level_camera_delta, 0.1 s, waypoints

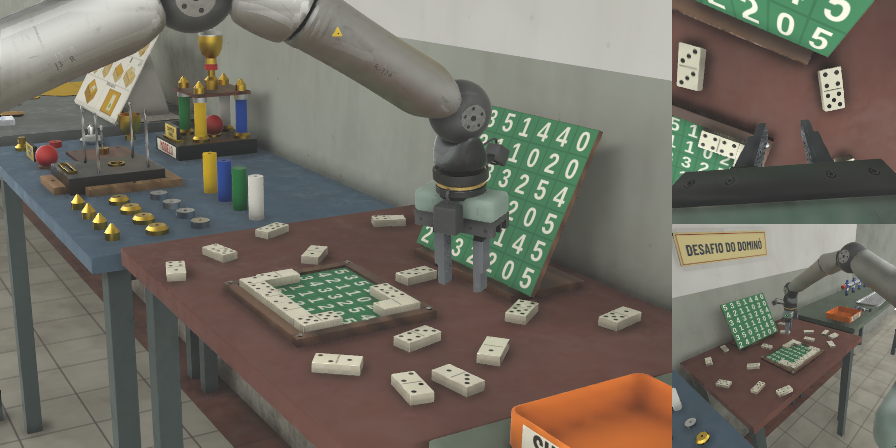R 165 423 1207, 6 99 10, 82 1 -57, 40. Base. Camera 475, 0 28 96, 100 0 0

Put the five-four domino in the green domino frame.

R546508489500499499500 B500501500
